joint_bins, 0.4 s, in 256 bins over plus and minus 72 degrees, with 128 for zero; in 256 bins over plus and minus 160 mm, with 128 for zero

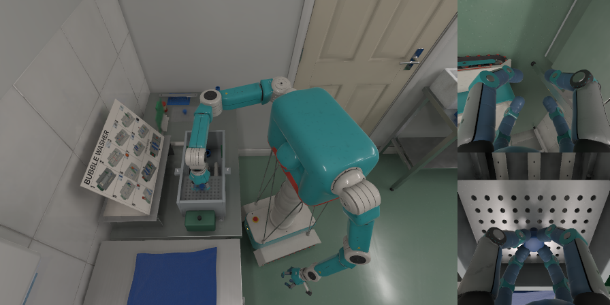R joints 87 27 -73 78 89 -88 -48, 496 -43 952, 1 2 -100, -45 90 2, 17, tips 0 -14 122, 14 0 122, 0 16 122, -16 0 122. L joints -12 25 -33 47 -36 6 -53, 176 371 413, 46 -15 -88, 57 80 16, 40, tips 0 27 123, 26 0 123, 0 -26 123, -26 0 123. Torso joints 440. Base. Camera 534 473 1883, -18 -56 -81, -95 32 -1

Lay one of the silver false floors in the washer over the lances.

122 124 125 125 122 134 127 3 128 128 128 128 128 128 128 128 128 128 128 128 128 128 128 128 128 128 128 80 128 128 128 128 128 128 128 128 128 128 128 128 128 128 128 128
